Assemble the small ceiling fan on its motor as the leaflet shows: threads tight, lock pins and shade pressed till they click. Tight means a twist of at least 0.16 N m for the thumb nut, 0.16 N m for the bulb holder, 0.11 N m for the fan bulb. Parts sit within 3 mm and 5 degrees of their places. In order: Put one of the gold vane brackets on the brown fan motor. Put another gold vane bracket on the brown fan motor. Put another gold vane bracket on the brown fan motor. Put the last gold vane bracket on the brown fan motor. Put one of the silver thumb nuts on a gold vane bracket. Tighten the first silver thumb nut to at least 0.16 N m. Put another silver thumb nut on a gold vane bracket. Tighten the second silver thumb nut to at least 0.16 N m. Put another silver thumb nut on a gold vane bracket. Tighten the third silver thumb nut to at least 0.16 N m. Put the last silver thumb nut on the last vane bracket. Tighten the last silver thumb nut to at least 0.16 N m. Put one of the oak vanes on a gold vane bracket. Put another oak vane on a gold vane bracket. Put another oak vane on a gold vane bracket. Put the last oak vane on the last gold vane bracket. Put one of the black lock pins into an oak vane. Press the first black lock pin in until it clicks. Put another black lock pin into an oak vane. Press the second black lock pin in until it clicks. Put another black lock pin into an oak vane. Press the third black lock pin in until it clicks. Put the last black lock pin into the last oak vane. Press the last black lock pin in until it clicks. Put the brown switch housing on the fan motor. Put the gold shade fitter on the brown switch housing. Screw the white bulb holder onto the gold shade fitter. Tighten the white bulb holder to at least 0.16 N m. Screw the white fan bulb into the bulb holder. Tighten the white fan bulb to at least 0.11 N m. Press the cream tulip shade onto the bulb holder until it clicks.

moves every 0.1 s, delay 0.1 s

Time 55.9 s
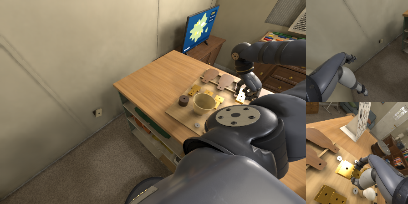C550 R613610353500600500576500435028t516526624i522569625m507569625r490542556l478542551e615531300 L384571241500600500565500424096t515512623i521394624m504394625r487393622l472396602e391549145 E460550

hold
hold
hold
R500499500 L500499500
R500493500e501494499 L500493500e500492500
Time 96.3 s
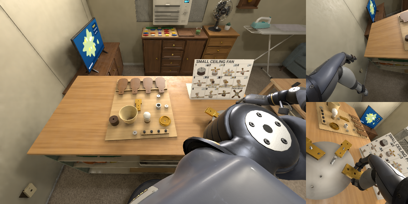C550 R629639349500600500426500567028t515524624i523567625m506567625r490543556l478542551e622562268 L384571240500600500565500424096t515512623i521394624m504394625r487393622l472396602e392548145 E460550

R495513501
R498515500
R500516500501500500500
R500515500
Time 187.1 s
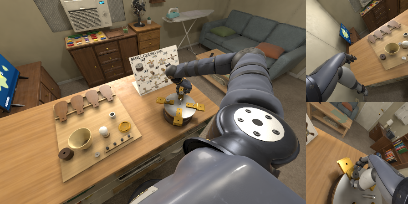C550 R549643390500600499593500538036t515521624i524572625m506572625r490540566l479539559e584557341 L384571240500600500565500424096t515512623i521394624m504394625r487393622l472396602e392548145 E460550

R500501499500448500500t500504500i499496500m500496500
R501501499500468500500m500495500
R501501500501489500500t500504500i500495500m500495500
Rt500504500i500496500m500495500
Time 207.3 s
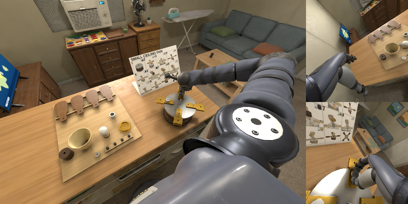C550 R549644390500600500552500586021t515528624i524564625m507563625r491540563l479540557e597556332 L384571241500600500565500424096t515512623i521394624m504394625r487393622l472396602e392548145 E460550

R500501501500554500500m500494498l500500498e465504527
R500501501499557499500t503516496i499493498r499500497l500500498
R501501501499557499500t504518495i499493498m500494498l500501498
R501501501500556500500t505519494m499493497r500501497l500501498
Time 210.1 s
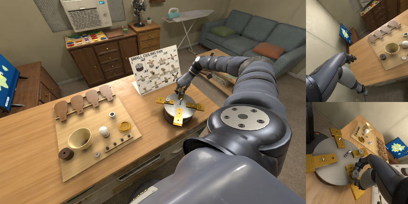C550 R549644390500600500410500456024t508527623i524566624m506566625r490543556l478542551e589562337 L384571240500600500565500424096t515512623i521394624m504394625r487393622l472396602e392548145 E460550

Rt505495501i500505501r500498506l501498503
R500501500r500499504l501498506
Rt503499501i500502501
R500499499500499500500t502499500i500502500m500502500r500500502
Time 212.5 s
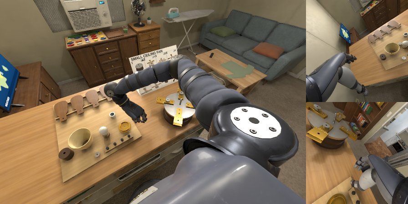C550 R477644337500600500595500467038t514520624i524573625m506574625r490540566l478539559e527569351 L384571240500600500565500424096t515512623i521394624m504394625r487393622l472396602e392548145 E460550

R460510471500463500500
R460510472501463500500
R461512471500463500500
R461513470500463501500
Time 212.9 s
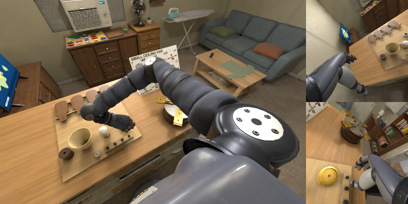C550 R460648325501600500597499524038t514520624i524573625m506574625r490540566l478539559e503567343 L384571240500600500565500424096t515512623i521394624m504394625r487393622l472396602e392548145 E460550

R460513471500463501500
R460513471500462501500
R460515471500462501500e474515472
R461517471500462501500e484529474
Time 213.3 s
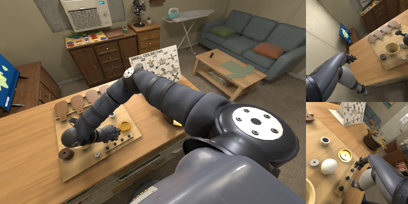C550 R442653312500600500569500573038t514520624i524573625m506574625r490540566l478539559e485569331 L384571240500600500565500424096t515512623i521394624m504394625r487393622l472396602e392548145 E460550

R462519472500463501500e490533475
R464522474500466501500e493531476
R473524480500474501500e498530480
R482523487500483501500e502527485
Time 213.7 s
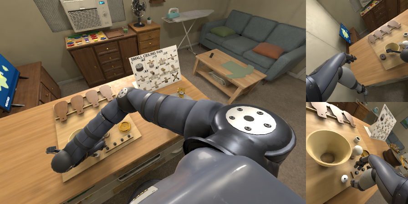C550 R426662300501600499523500597038t514520624i524573625m506574625r490540566l478539559e480581319 L384571240500600500565500424096t515512623i521394624m504394625r487393622l472396602e392548145 E460550

R492515495500492501500e503516492
hold
R501502501
hold
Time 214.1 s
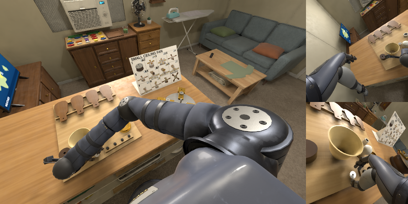C550 R423667298501600500512500599038t514520624i524573625m506574625r490540566l478539559e480589315 L384571241500600500565500424096t515512623i521394624m504394625r487393622l472396602e392548145 E460550

hold
hold
R501512501e504510497
R501521501501500500500t501504500i500496500m500496500e507519492
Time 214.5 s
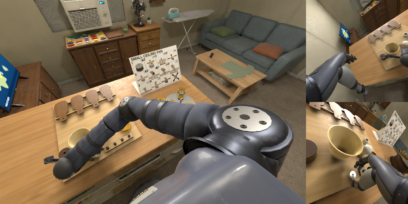C550 R423667298500600500512500599038t514520624i524573625m506574625r490540566l478539559e480589315 L384571240500600500565500424096t515512623i521394624m504394625r487393622l472396602e392548145 E460550

R501516501t501505500i500495500
Rt500505500i500495500m500496500
Rt500504500i500495500m500496500
R500501500t500504500i500495500m500496500
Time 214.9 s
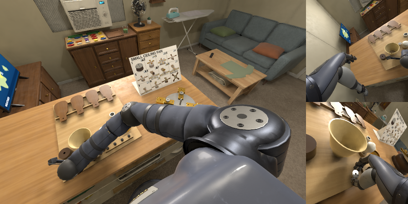C550 R423672298500600500512500599029t515525624i524568625m506570625r490540566l478539559e482594312 L384571240500600500565500424096t515512623i521394624m504394625r487393622l472396602e392548145 E460550

Rt500504500i500495500m500496500
Rt500504500i499495500m500496500
Rt500499500i499500500m500496500
Rm500496501
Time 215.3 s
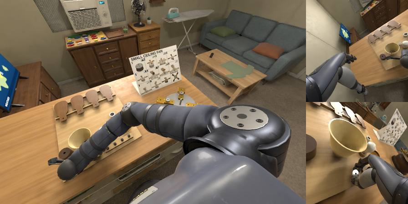C550 R423672298500600500512500599022t515527625i524564626m506565625r490540566l478539559e482594312 L384571240500600500565500424096t515512623i521394624m504394625r487393622l472396602e392548145 E460550

Rt500503499i500497499m501500500
Rt501512497i500493498m500498498r500500499l500500499
Rt501518496i499491498m500495497r500500497l501500497
hold
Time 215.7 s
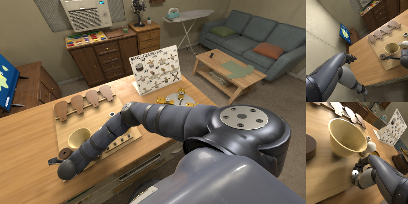C550 R423672298500600500512500599021t515528624i524564625m507564625r490540565l478539559e482594312 L384571240500600500565500424096t515512623i521394624m504394625r487393622l472396602e392548145 E460550

Rt502515496i498491498r500500497l501501497
Ri498490497m499494498r500500497l501501498
Rl500500498
Rt503515496r500500497l500500498
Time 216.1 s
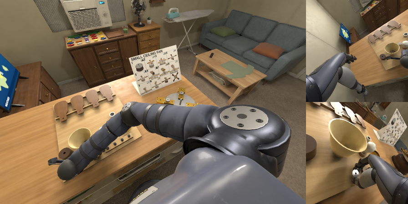C550 R423672298500600500512500599019t514529624i524564626m506563625r490540561l479540555e482594312 L384571240500600500565500424096t515512623i521394624m504394625r487393622l472396602e392548145 E460550

R501499500i499489497l500500498
R504486502500501500500t503516495m500494498r500501497l500501498e508501509
R510471505500502500500t502517495l500501498e515502517
R525464512500504500500t502518494i498489496m500494497r500501498e521493530
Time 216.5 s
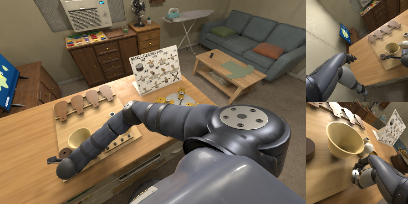C550 R424668299500600500513500599019t515529624i525564626m506563625r490540558l478540553e483594314 L384571240500600500565500424096t515512623i521394624m504394625r487393622l472396602e392548145 E460550

R539464519500505501500t502520494i497487496m500493497r500501498l500501499e520474541
R547469523500506500500l500501499e519458545
R552474525500508499500r500501499e523458541
R553477526500508499500r500502499e527459537
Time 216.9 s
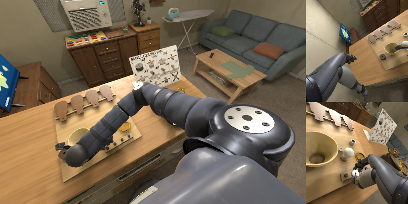C550 R440653307499600501521500598019t515529624i524564626m506562624r490541556l478542551e491584329 L384571240500600500565500424096t515512623i521394624m504394625r487393622l472396602e392548145 E460550

R552479528499508499500e527452533
R543479537499509498500e527448528
R534478547500511498500e534458524
R531481552500511499500e542469521
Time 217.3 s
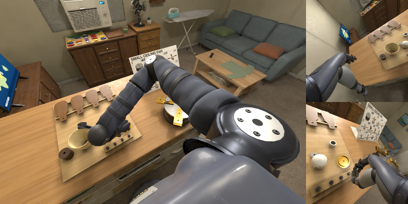C550 R460643321499600500533500594019t515529624i524564626m506562624r490543556l478542551e503565344 L384571240500600500565500424096t515512623i521394624m504394625r487393622l472396602e392548145 E460550

R532484553500509499500e547476518
R534487551500508499500
R537488548500507500500
R541489546500507500500
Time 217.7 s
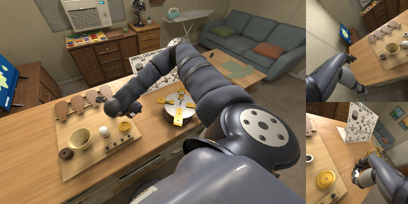C550 R474636343500600500545500589019t515529624i524564626m506562624r490543556l478542551e523554352 L384571240500600500565500424096t515512623i521394624m504394625r487393622l472396602e392548145 E460550

R544490544500507500500e556493502
R546492540501506500500e556497498
R549493536501506500500e556495494
R554493529500506500500
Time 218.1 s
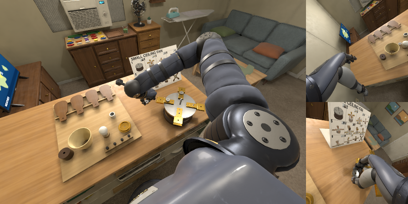C550 R493632362500600500554500584019t515529624i524564626m506562624r490543556l478542551e548550353 L384570240500600500565500424096t515512623i521394624m504394625r487393622l472396602e392548145 E460550

R558494522500505499500
R560495516501505499500
R560495511501506500500
R561496506500506500500
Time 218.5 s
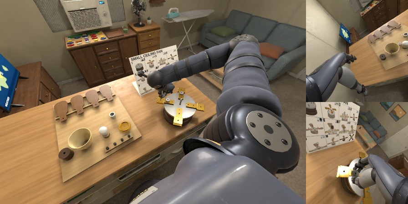C550 R518629371500600500561500580019t515529624i524564626m506562624r490543556l478542551e573550347 L384571240500600500565500424096t515512623i521394624m504394625r487393622l472396602e392548145 E460550

R562498502500506500500
R562500497501507499500
R561502492501507499500
R558509487500507500500
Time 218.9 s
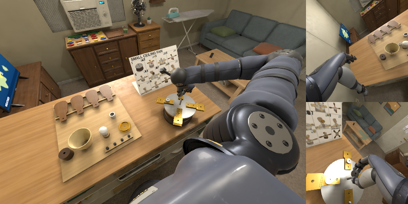C550 R545628371500600500568500573019t515529624i524564626m506562624r490543556l478542551e598554331 L384571240500600500565500424096t515512623i521394624m504394625r487393622l472396602e392548145 E460550

R552516484500506500500
R534522488500504499500
R514524494500502499500e501496499
R503519499e496495507
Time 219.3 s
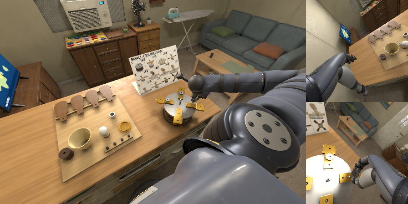C550 R564635366500600500573500568019t515529624i524564626m506562624r490543556l478542551e611557314 L384571241500600500565500424096t515512623i521394624m504394625r487393622l472396602e391548145 E460550

R500512500500501500500e498496505
R500505500
Rt503519494i498486495m500494498
hold
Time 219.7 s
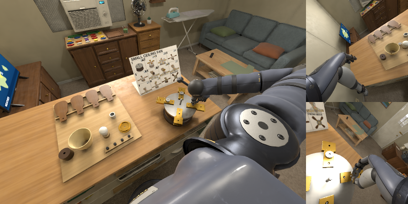C550 R565639366500600500574500567019t515529624i524564626m506562624r490543556l478542551e610555316 L384571240500600500565500424096t515512623i521394624m504394625r487393622l472396602e392548145 E460550

hold
hold
R500503499501500501500
R501505497502500503500
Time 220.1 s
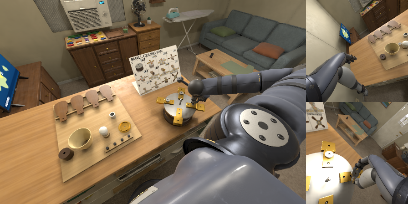C550 R564639366500600501574500567019t515529624i524563626m506563625r490543556l478542551e610555316 L384571240500600500565500424096t515512623i521394624m504394625r487393622l472396602e392548145 E460550

R501505496
R501504498e500496502
R500505500
R500507500
